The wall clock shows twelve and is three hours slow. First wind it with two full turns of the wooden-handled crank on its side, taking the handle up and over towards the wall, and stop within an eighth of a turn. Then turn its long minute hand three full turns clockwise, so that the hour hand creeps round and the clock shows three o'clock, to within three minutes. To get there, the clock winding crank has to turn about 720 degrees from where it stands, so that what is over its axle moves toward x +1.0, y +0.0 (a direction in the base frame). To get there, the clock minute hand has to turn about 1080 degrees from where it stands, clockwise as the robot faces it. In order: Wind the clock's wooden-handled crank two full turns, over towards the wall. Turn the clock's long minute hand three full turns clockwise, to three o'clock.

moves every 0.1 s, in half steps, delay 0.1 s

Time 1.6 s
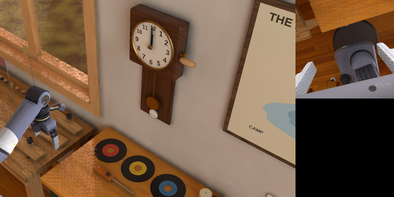C539 R410767503500600499578499438110e371737434

hold
R500496500
R500488500e500488500
R502478500e500476500
R502468498e500466498
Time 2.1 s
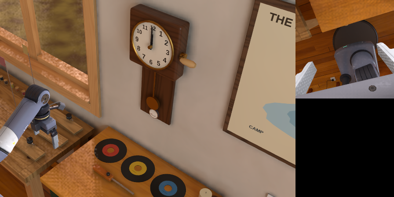C539 R410765503500600499578499438110e371736434

R500458498e500460500
R500448500e502458502
R502450500e502458504
R502458500e500460500
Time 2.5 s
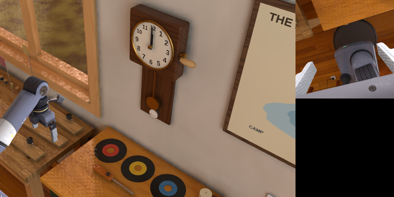C539 R410757503500600499578499438110e371728434

R500460498e500460500
R500458498e500460498
R500458500e500458500
R502458500e500458500
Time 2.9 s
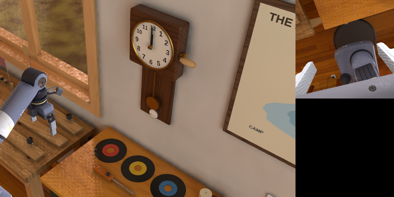C539 R410746503500600499578499438110e371719434

R502458500e500458500
R500458498e500458500
R500458498e500458500
R502458500e500458500
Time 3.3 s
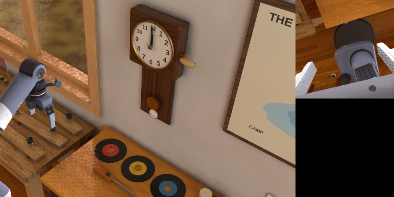C539 R410737503500600499578499438110e371709434

R502458500e500458500
R500458500e500458500
R500460498e500458498
R502460498e500458498
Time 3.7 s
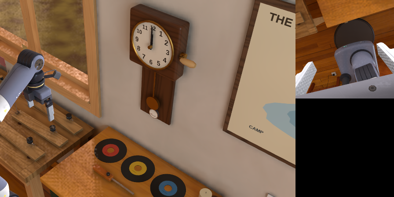C539 R410728503500600499578499438110e371700434

R502464498e498458498
R500472500e498462496
R500484500e500478498
hold
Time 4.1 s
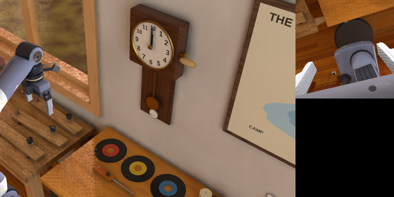C539 R410720503500600499578499438110e371691434

hold
hold
hold
R505500514508502503500
R509502531517504507500
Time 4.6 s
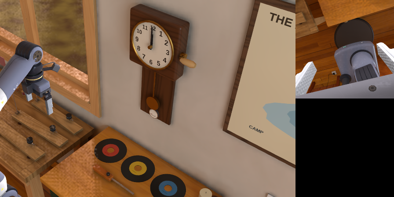C539 R410720503500600499578499438110e371690434

R512502545523504508500
R515500555529506509500
R517496557533510511500
R519492556533510511500
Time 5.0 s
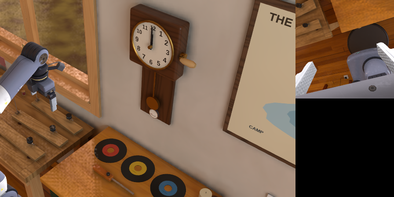C539 R412721513494599516575515436110e371690436

R521488554533512511500
R523484550531512511500
R526478548531514509500
R528476546531514509500
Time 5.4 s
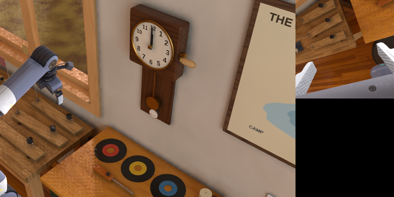C539 R416719523489592537568534436110e372690438

R532474541531514509500
R534472539531516509500
R537468535531518509500
R539466531531518509500
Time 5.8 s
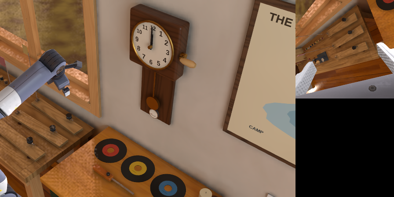C539 R424713535488578561557556440110e373689440

R543464526529518509500
R544462524529518509500
R548462520529518509500
R549462514529520509500
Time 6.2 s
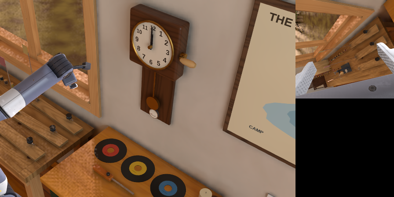C539 R433705541493561579544573447110e374689442

R553460509527520510500
R555460505527520510500
R556460501527522510500
R558460497527522510500
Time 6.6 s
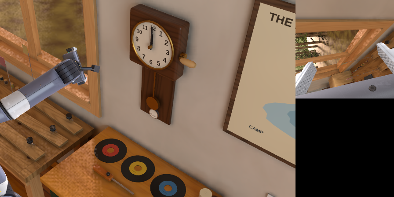C539 R445697544502543590531586458110e376689443

R560460493527522508500
R563462488527522510500
R563462482527522510500
R562462478525522510500
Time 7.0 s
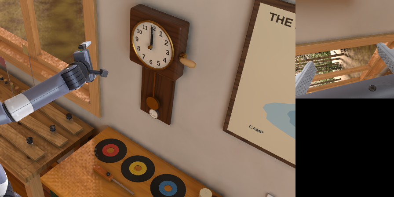C539 R458688542515525596518594473110e377689444

R564464472525524510500
R564466470525524510500
R565468464525524510500
R563470462525522510500
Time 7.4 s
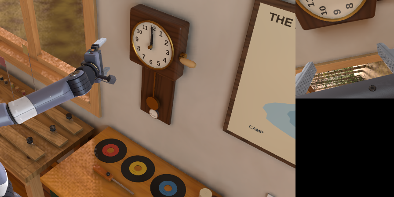C539 R472680537530508595507599489110e379689445

R551476465521520508500
R538484472515516507500
R519490484
R507496493502502500500
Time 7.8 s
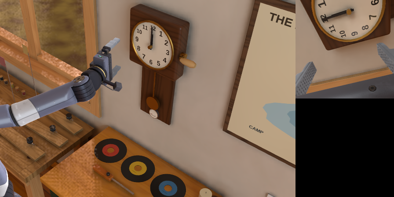C539 R484675530544497590500600504110e380689445

hold
hold
R526504496498508502460
R555510489495516507460
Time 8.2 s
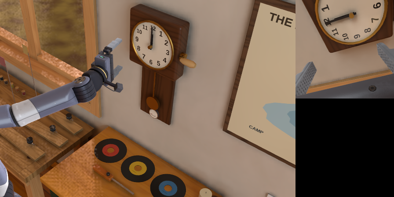C539 R485675529545496589500600505110e380689445

R585514482493524509460
R604516478493528509460
R613518480493532507460
R613516482494532505466
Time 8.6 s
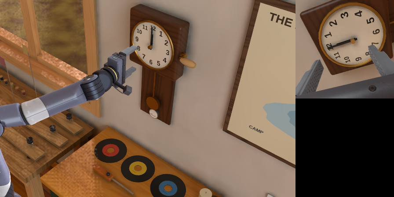C539 R502678526559503581495600500078e389690448

R611514486498532502500
R612512490500532500500
R612510500504530496500
R605506508505528491500
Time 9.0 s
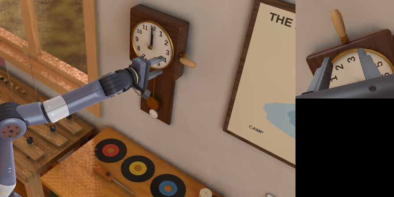C539 R527681523576506564493600499044e405694454

R588504514507522487500
R566498518507516487500
R546496516505510489500
R529496513503506492500
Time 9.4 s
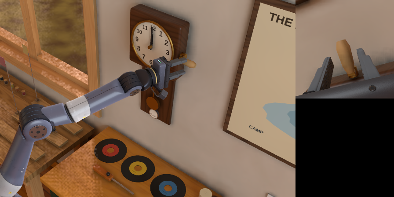C539 R547683526586498551500600504044e420703462

R512498505504504496500
R502498500
hold
R498498498
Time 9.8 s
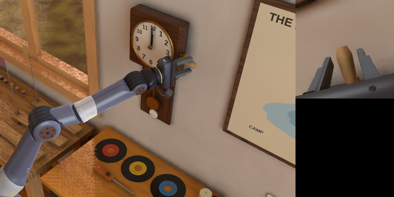C539 R551682528587494548504600506044e425706465

R498494498500500500487
R496476496500498500500
R496456496500496500500
R498452500500494498500
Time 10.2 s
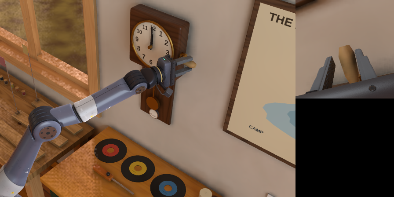C539 R551681527587494549503600505035e425706465

R503460506
R509472513505498493500
R512482517511498489500
R514498519513500489500
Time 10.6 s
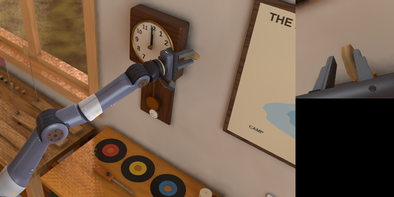C539 R552674529585493551505600506032e431711467

R514512519511502493500
R514528517504502498500
R514538517496500502500
R513534515494498505500
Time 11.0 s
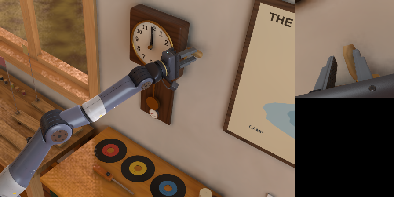C539 R555675532585485550510599513031e433714469

R511528515
R520538526504500498500
R527542532508502495500
R527544528
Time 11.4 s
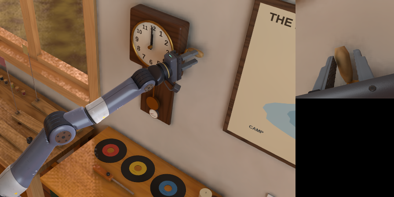C539 R557678535585485551510599512033e436717472

R518542518498500502491
R511544511491498507500
R505544506485496511500
R502548502485498513500
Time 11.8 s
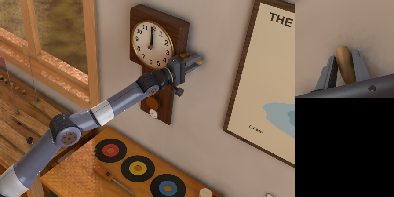C539 R561686540585483550512598513028e439721474

R498544496489500513500
R491532489493502511494
R484516481
R477502472499502506500
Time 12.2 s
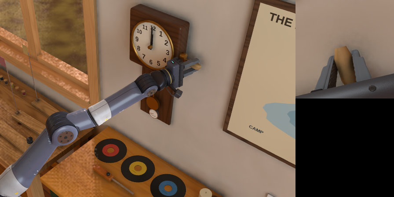C539 R559690538585491551507600506028e436717472

R472486462500504504500
R466472457
R466460455502504498510
R466450459502504496504
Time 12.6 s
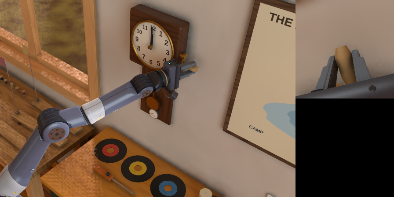C539 R556690533586496550502600505028e429710468

R473452468
R486458483
R493462493
hold
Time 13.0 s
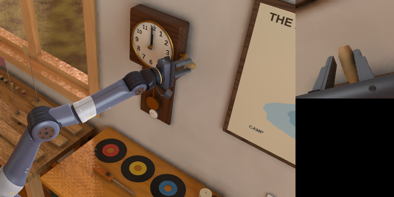C539 R551682527587495549503600505033e424706464

R498488496
hold
R498494498
hold
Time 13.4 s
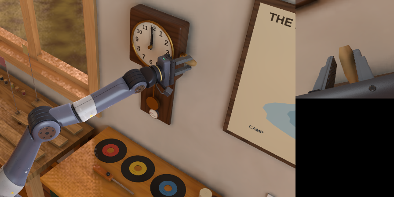C539 R550680527587495549504600505033e424706464

R498490500
R500478502502498498500
R503470506502496498500
R507470509500494500500
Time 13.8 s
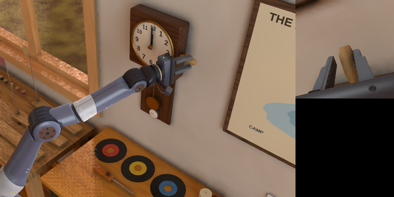C539 R550678527587494549504600505033e425706465

R509474513502496498500
R514482517509498493500
R516494521513500491500
R516510523511502491500
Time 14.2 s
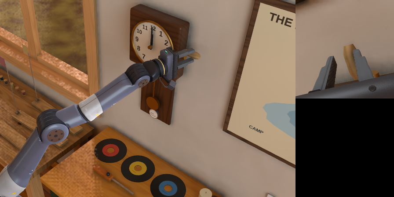C539 R552673529585491552506600507032e431711467

R516524521506502495500
R514534519500500500500
R514536517496498504500
R511530513496498504500
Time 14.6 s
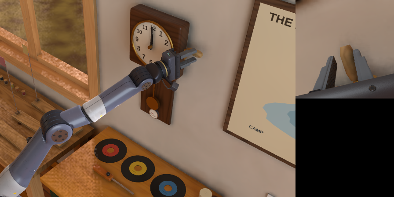C539 R555676533585485550510599512032e433714470

R516534519498500500500
R525542530506500497500
R529550535506500497500
R527562532
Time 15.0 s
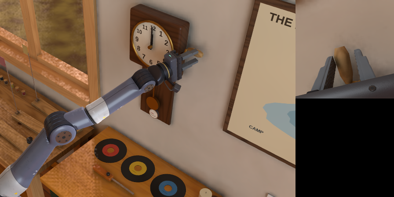C539 R558678536585481550513598515036e436718472

R520562520491498509488
R507546505487498511500
R502544500485498513500
R497542494487500513500
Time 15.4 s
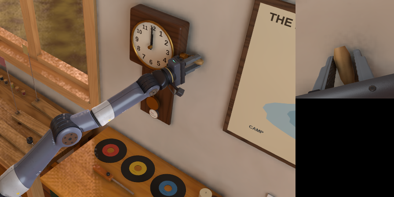C539 R561687540585484551511599512033e439722474

R493534489489502511500
R488518483
R484508475497502506500
R475494466501504506500
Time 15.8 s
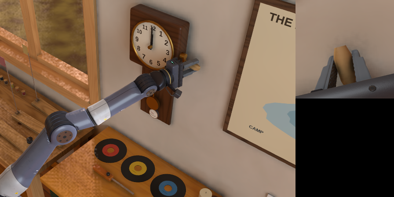C539 R559690538585492551506600506028e435717472

R470480459500504504494
R468468457
R466458457502504498510
R470452463504504496504
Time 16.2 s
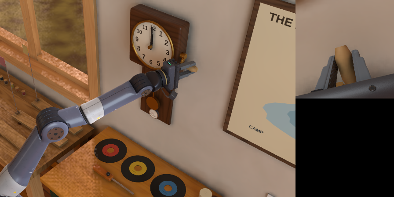C539 R555689533586496550502600504028e428709467

R477462472
R486476481502502496496
R491486487
R493494491500502498500
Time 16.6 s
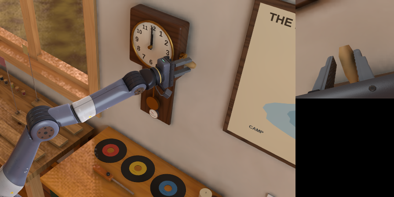C539 R550682526587495549503600505033e423705464

hold
hold
hold
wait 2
R481498494500498502503
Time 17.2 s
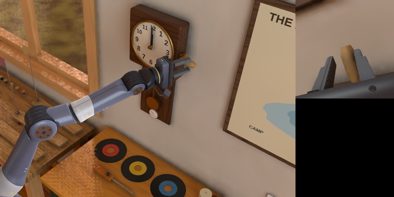C539 R549681525588494548504600505035e422704463

R465498489498498504465
R447494491497496506500
R434494502497492506500
R419488515497488506500
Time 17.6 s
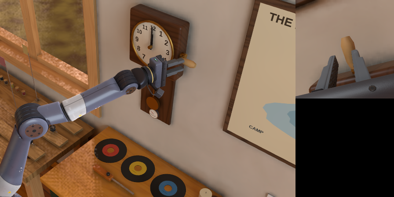C539 R541680524586498550501600504022e416700461

R410482530496484504500
R412478544498482502500
R418478552500482500500
R423476559500480500500
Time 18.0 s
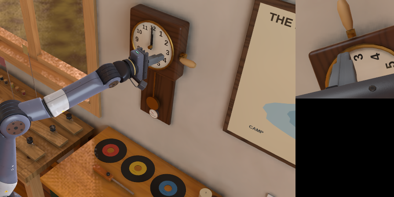C539 R522677532580500560498600502000e403694457

R428476567500478498500
R435474574500476496500
R445476579502476496500
R463480576502480496500
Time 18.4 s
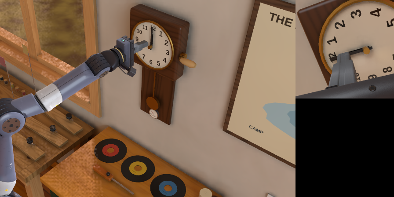C539 R507671547569499572500600502000e398693458

R478486568502482496500
R495492551502486496500
R503494534502492498500
R504496518
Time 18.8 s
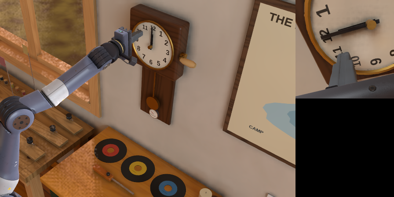C539 R503669561560497580502600503000e403696464

hold
hold
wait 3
R500498496
R499498494
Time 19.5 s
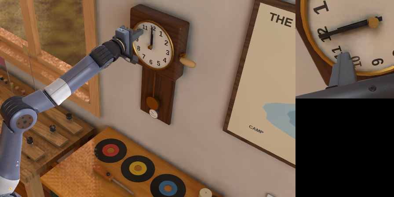C539 R504669563559496580502600503000e405697466

hold
hold
hold
R521484492502500498500
